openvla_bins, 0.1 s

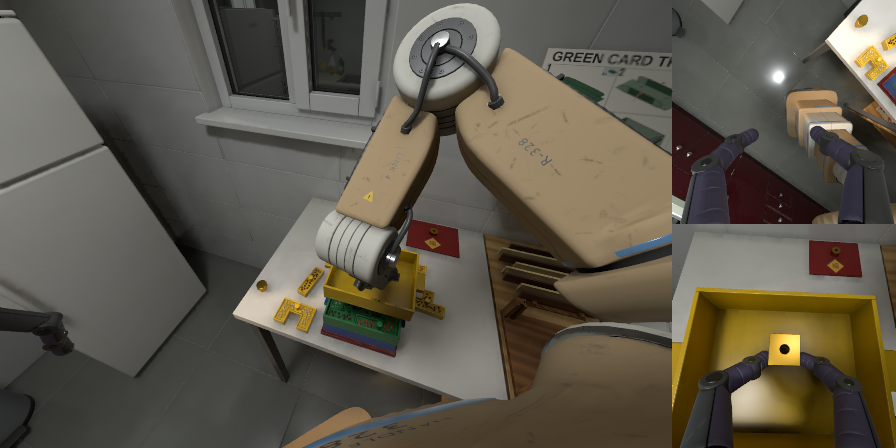R 88 115 559, 16 28 95, 95 21 -22, 28, tips 0 -22 145, 0 22 146. L -380 165 283, 0 73 68, 90 -30 32, 59, tips 0 38 146, 0 -38 146. Base. Head -26 43. Camera 1480, 0 -73 -68

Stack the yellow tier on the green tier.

127 130 130 127 127 127 26 128 128 128 128 128 128 128 128 128 128 128 128 121 128 128 128 128 128 128 128 128 128 128 128
